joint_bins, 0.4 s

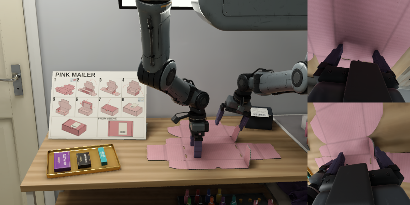R joints 13 -4 -7 64 -18 -59 28, 535 -90 80, 26 24 -93, -2 -97 -25, 94. L joints 21 1 -35 50 -29 -64 -31, 443 63 15, 0 0 -100, -100 2 0, 94. Torso joints 741. Base. Camera -871 299 655, 95 -5 -32, -5 -100 0

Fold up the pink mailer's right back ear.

143 117 105 88 153 152 128 254 128 128 128 128 128 128 128 254 128 128 128 128
